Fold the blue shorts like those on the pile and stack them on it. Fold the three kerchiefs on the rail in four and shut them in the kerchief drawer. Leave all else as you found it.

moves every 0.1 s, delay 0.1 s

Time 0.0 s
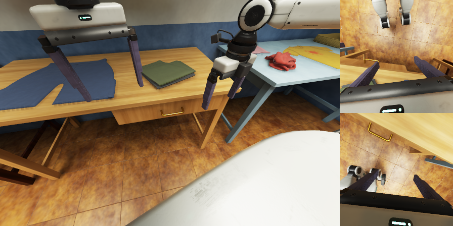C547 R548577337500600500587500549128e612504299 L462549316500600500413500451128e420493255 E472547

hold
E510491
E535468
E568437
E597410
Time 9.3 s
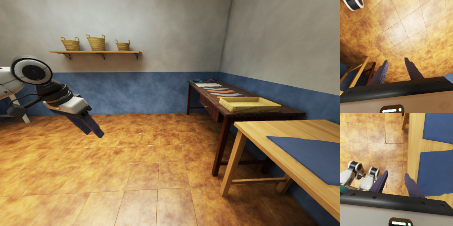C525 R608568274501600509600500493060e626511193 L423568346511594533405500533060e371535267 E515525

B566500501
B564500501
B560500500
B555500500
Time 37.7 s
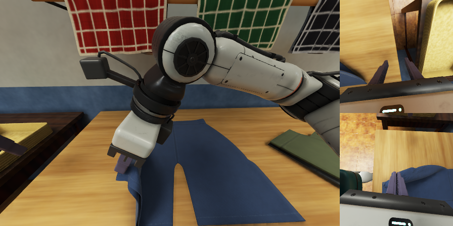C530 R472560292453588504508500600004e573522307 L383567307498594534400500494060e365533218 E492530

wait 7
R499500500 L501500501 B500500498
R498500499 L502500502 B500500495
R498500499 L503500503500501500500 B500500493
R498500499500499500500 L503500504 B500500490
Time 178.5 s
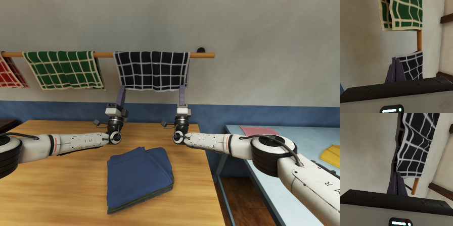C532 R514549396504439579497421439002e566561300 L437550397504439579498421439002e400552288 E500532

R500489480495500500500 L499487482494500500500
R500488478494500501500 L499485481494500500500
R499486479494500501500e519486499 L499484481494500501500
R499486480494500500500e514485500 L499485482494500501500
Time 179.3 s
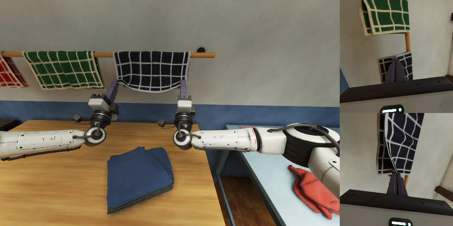C532 R514538380504454589498411454002e581551299 L436537382504454589498411454002e383539275 E500532

R501482484493500501500 L501481486493500500500e489483484
R502481486493501501500 L501481487493500500500e490485484
R501480487493500500500 L501479487493500500500
R501480488493500500500 L501479488493500501500
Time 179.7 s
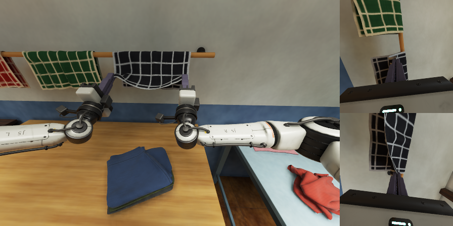C532 R514530372505464593499407464002e585545299 L436529375504464593499407464002e378532267 E500532

R502479488493500501500 L501479489493500501500
R501478489493500501500e500481499 L500479489493500500500
R500479489493500500500 L501479489494500500500
R501478489494500500500 L501479489494500500500
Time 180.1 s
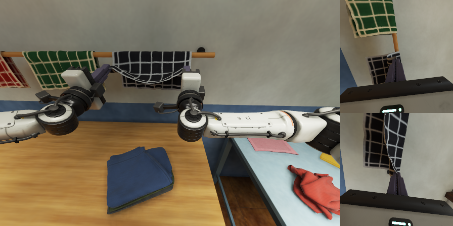C532 R515520367504474596499403474002e587538298 L437520370504474597499403474002e374526261 E500532

R502478490494500501500 L501479490493500500500
R502478490493501501500 L501478490493500501500
R501479490493501500500 L502479489493500501500e501482489
R501478489493500500500 L502479489493499500500
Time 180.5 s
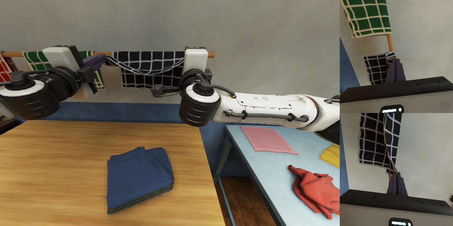C532 R515511362505484599500401484002e587531297 L438510365504484599500401484002e373520255 E500532

R502478488493500501500 L502480489493499500500
R503479488493500501500 L502480489492500500500
R503480488493500501500e498480496 L502480488492500500500
R503480487492500501500 L504480487491500500500
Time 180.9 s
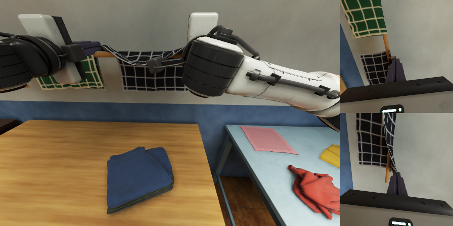C532 R516501357505494600500400494002e586524297 L438501360504495600500400495002e374513251 E500532

R504480487490500500500 L505481486490500501500
R504481487490500500500 L504481486490500501500
R504481486491500501500 L503482487491500500500
R504481486491500501500e496476491 L504482486491500500500
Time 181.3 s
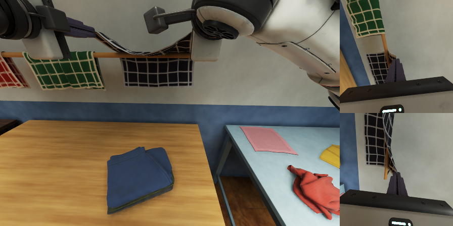C532 R518493352505508600501400508002e584516295 L440493354504509600501400509002e376505248 E500532

R504481486490500501500e499471486 L505482486490500500500
R505481484490500501500e499470484 L505482485490500500500e511485501
R505482484490500501500e500471483 L505483484490500501500e512486503
R505484484489500500500e500473482 L505485484489500501500e513486505
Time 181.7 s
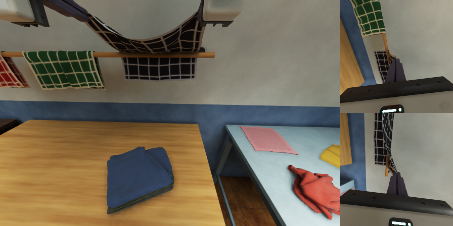C532 R520484345505523597502403523002e583504289 L442484348504523597501403523002e381498247 E500532

R505486484489500500500e499475482 L505487484489499500500e514487506
R505489483489500501500e500478482 L506490484489499500500e514486505
R506492483489500501500e500480483 L506492484489500501500
R507493484489499501500e501482483 L507492484489500501500e515487505
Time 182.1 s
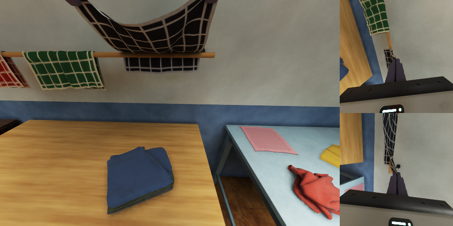C532 R522478338504538592502408538002e582493281 L445478341503539592502408539002e386492249 E500532

R507493484489499501500e501483482 L508493485490500500500e516489509
R508494484489500501500e500484482 L508496486489500500500
R509496485489500500500e500486484 L508497485489500501500
R507498488491500500500e500490488 L507497487492500501500
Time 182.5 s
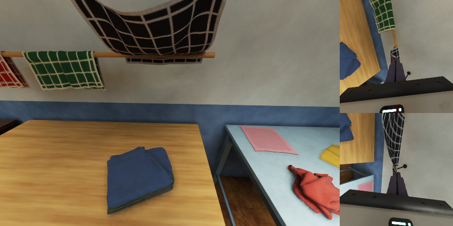C532 R526475331503553584503415553002e583485274 L448476334503553584502415553002e393487251 E500532

R505499491494500501500e500493491 L505499491494499501500
L502500496
L500500499499500500500
hold
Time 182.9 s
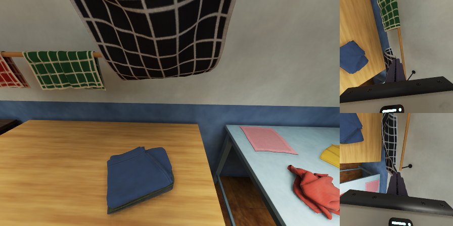C532 R528475327503561579503421561002e583482270 L450475330502561579503421561002e398483252 E500532

R500500500
hold
hold
hold
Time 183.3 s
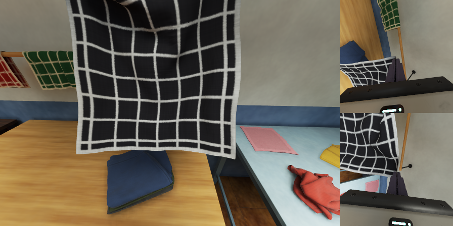C532 R528475327503561579503421561002e583482270 L450475330503561579503421561002e398483252 E500532

hold
hold
hold
hold
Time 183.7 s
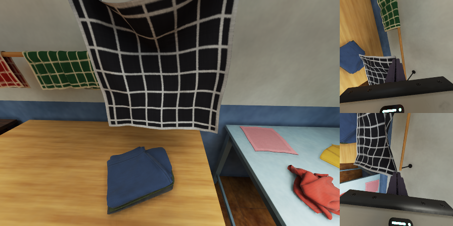C532 R528475327503561579503421561002e583482270 L450475330503561579503421561002e398483252 E500532

hold
hold
hold
hold
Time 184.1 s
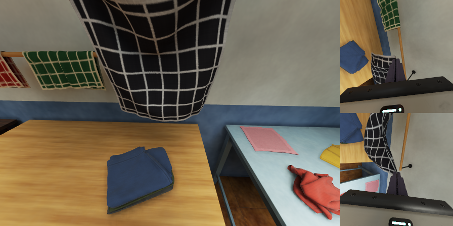C532 R528475327503561579503421561002e583482270 L450475330503561579503421561002e398483252 E500532

hold
hold
hold
hold
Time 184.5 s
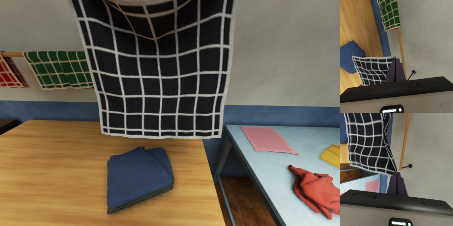C532 R528475327503561579503421561002e583482270 L450475330503561579503421561002e398483252 E500532

hold
hold
hold
hold
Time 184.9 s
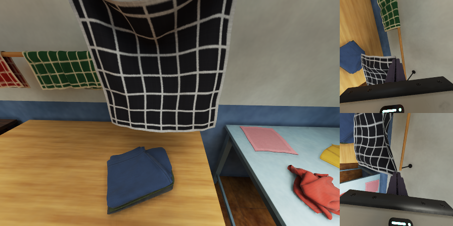C532 R528475327503561579503421561002e583482270 L450475330503561579503421561002e398483252 E500532

hold
hold
hold
hold
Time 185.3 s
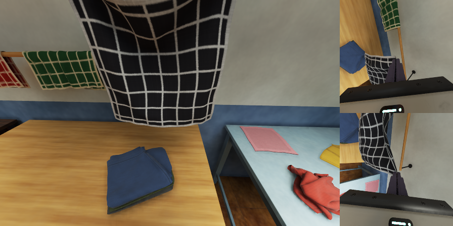C532 R528475327503561579503421561002e583482270 L450475330503561579503421561002e398483252 E500532

hold
hold
hold
hold
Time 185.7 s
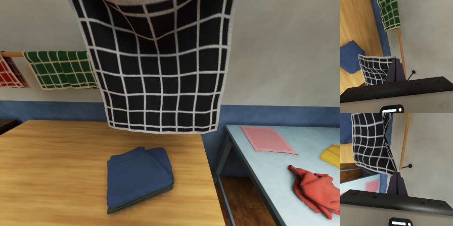C532 R528475327503561579503421561002e583482270 L450475330503561579503421561002e398483252 E500532

hold
hold
hold
hold
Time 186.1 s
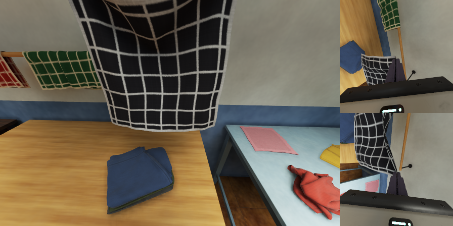C532 R528475327503561579503421561002e583482270 L450475330503561579503421561002e398483252 E500532

hold
hold
hold
hold
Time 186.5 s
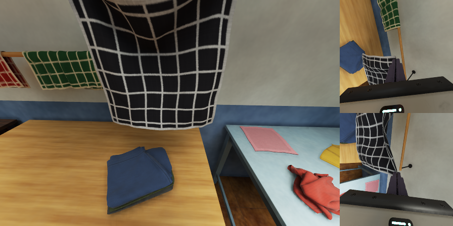C532 R528475327503561579503421561002e583482270 L450475330503561579503421561002e398483252 E500532

hold
hold
hold
hold
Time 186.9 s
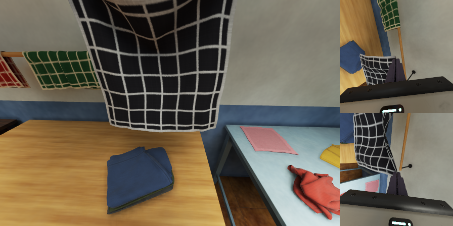C532 R528475327503561579503421561002e583482270 L450475330503561579503421561002e398483252 E500532

hold
hold
hold
hold
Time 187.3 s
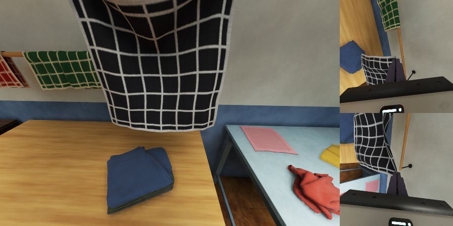C532 R528475327503561579503421561002e583482270 L450475330503561579503421561002e398483252 E500532

hold
hold
hold
hold
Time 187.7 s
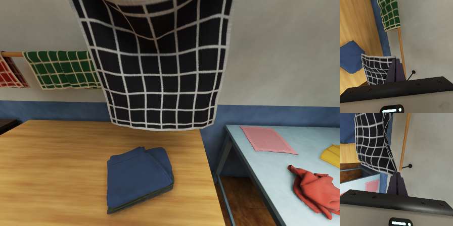C532 R528475327503561579503421561002e583482270 L450475330503561579503421561002e398483252 E500532

hold
hold
hold
hold
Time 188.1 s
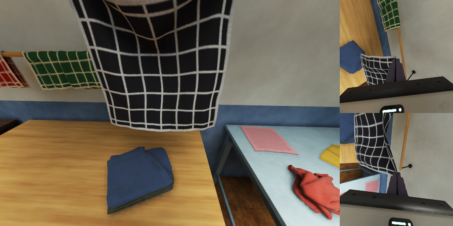C532 R528475327503561579503421561002e583482270 L450475330503561579503421561002e398483252 E500532

hold
B500500501
B499500505
B497500511
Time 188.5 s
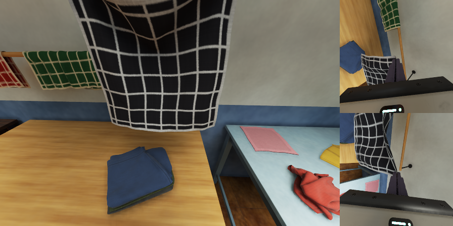C532 R528475327503561579503421561002e583482270 L450475330503561579503421561002e398483252 E500532

B495500519
B493500527
R499500499 B492500534
B490500540
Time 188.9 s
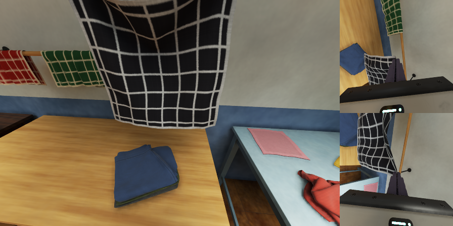C532 R528475327503561579503421561002e584482269 L450475330503561579503421561002e399483253 E500532

R499500500 L499500500 B489499546
L499500499 B487499552
B486499558
B485499563
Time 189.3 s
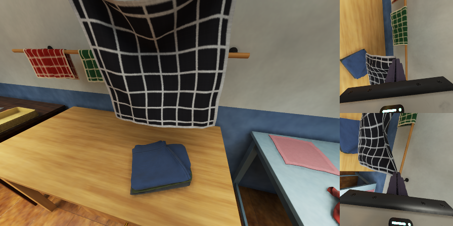C532 R528475327503561579503421561002e584482269 L450475330503561579503421561002e399483254 E500532

B484499568
R499500500 B482499572
L499500499 B482499575
B481499578
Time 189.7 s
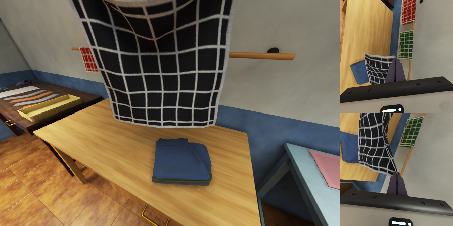C532 R527475327503561579503421561002e585482268 L450475330503561579503421561002e399483255 E500532

B481499580
B480498582
B480498583
L501499499500499500500 B480498583
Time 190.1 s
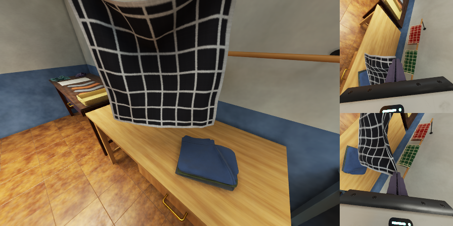C532 R527475327503561579503421561002e585482268 L450475330503561579503421561002e399483256 E500532

B480499582
B480499581
L500500500 B481499580
L500500500 B481498577
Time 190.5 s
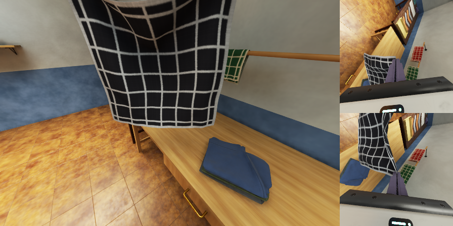C532 R527475327503561579503421561002e585482268 L450475330502561579503421561002e399483256 E500532

B482498574
B483499571
B484499567
B485499562
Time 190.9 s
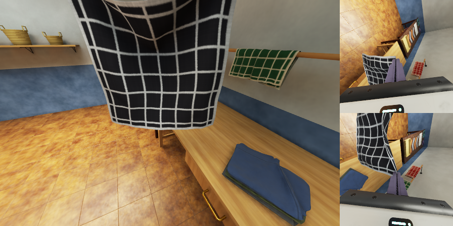C532 R527475327503561579503421561002e584482269 L450475330502561579503421561002e399483255 E500532

R501500500 L501500500 B486499556
B488500551
B489500545
B491500539
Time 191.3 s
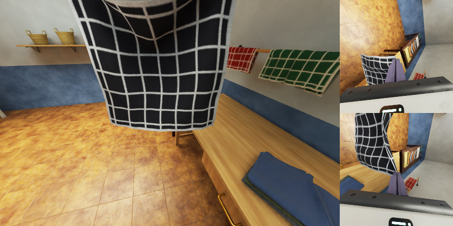C532 R527475327503561579503421561002e584482269 L450475330502561579503421561002e399483254 E500532

R501500500 L501500501 B492500532
B494500524
B496500517
R501500500 B498500510
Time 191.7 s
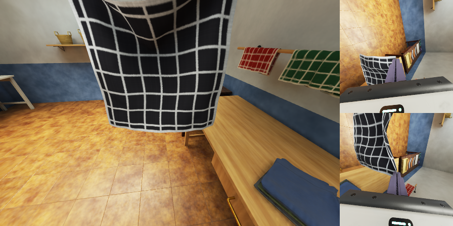C532 R528475327503561579503421561002e583482270 L450475330502561579503421561002e398483253 E500532

L501501501
B503500500
B509500500
L500500501 B515500500
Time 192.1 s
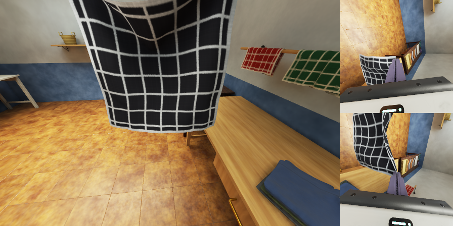C532 R528475327503561579503421561002e583482270 L451475330502561579503421561002e398483252 E500532

R500501503499500499500 B521500500
R500501502 B526500500
B532500501
B537500500
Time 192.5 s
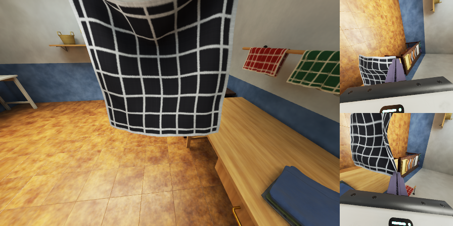C532 R528475327503562579503421561002e583482268 L450475330502561579503421561002e398483250 E500532

B542500500
B546500500
B550500500
L500500501500501499500 B554500500
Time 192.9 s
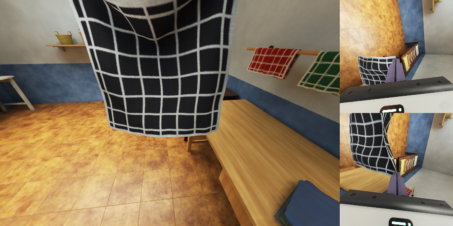C532 R528475327503562579503421561002e583482267 L450475330502561579503421561002e398483249 E500532

B558500500
B561500500
B564500501
B567500501
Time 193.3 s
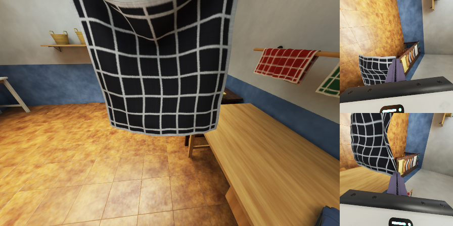C532 R528475327503562579503421561002e583482266 L451475330503561579503421561002e398483248 E500532

B569500500
B571500500
B572500500
B573500500
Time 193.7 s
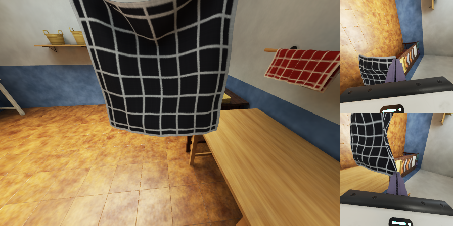C532 R528475327503562579503421562002e583482266 L451475330503561579503421561002e398483248 E500532

B573500500
B573500500
B572500500
B571500500
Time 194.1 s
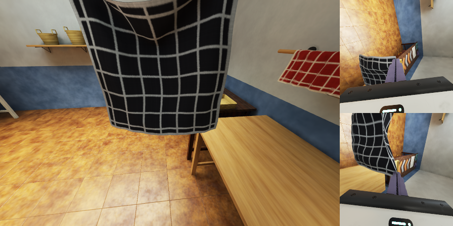C532 R528475327503562579503421562002e583482266 L451475330503561579503421561002e398483248 E500532

B570500500
B568500500
B566500501
B563500501
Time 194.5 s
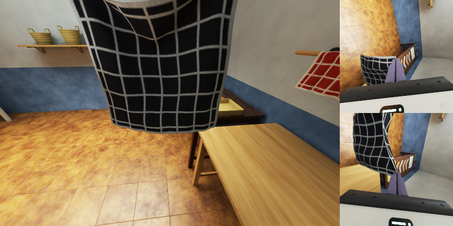C532 R528475327503562579503421562002e583482266 L451475330503561579503421561002e398483248 E500532

B560500500
L500500499 B557500500
B553500500
B548500500
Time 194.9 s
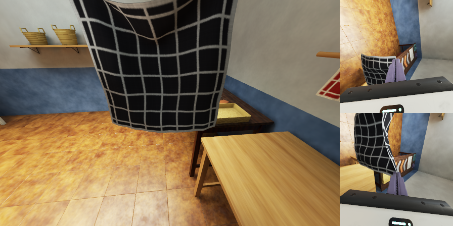C532 R528475327503562579503421562002e583482267 L451475330503561579503421561002e398483249 E500532

B544500500
B539500500
B534500500
B529500500
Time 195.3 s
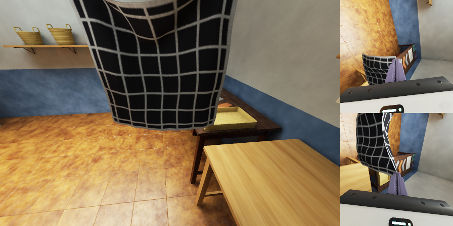C532 R528475327503562579503421562002e583482268 L451475330503561579503421561002e398483250 E500532

B524500500
B518500500
B512500500
B507500500
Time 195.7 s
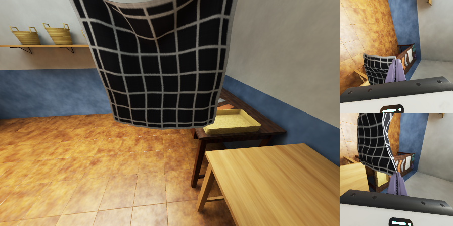C532 R528475327503562579503421562002e583482269 L451475330503561579503421561002e398483251 E500532

B502500499
B500500494
B501500488
B502500480
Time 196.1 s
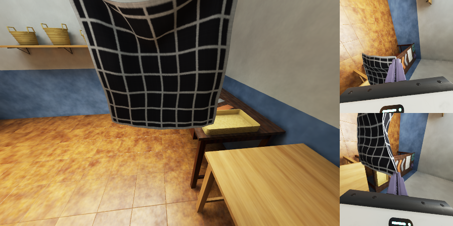C532 R528475327503562579503421561002e583482270 L450475330503561579503421561002e398484251 E500532

B503500473
R501500500 B504500467
L501500500 B504500460
R501500500 B504500454
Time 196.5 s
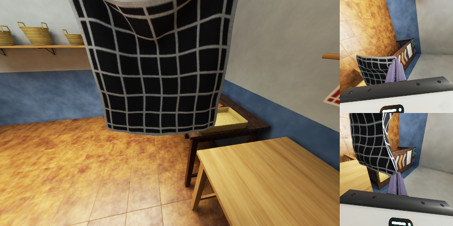C532 R528475327503562579503421561002e582482271 L451475330503561579503421561002e397484250 E500532

B505500448
B506499443
L501500501 B506499438
R501500500500501500500 B506500434
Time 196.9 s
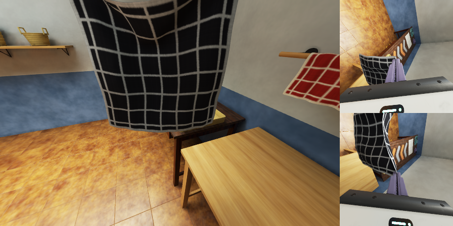C532 R528475327503562579503421561002e582482271 L451475330503561579503421561002e397483249 E500532

R501500499 B507500430
B507500426
B508499423
B508499420
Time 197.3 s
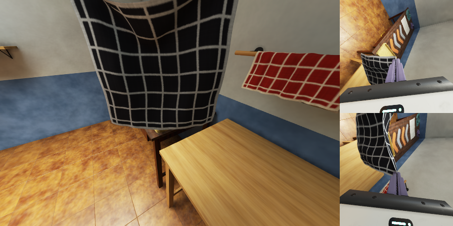C532 R528475327504561579503421561002e581482272 L451475330503561579502421561002e397483248 E500532

R501500500 B508499419
B507500418
B508500417
B508499416
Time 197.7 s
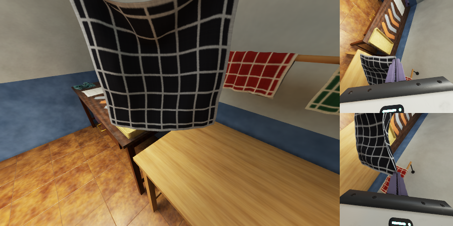C532 R528475327504562579503421561002e581482272 L451475330503561579502421561002e397483248 E500532

L501500500500501501500 B508499417
B508499419
L500499499500500500500 B508500420
B507500422
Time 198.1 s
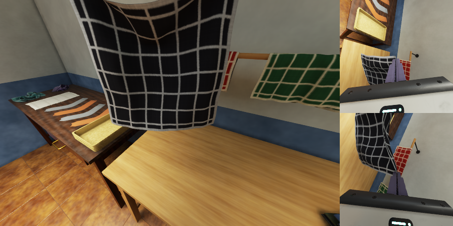C532 R528475327504562579503421561002e581482272 L451475330503561579504421561002e397483248 E500532

B507499425
B507499429
B506500433
B506500438
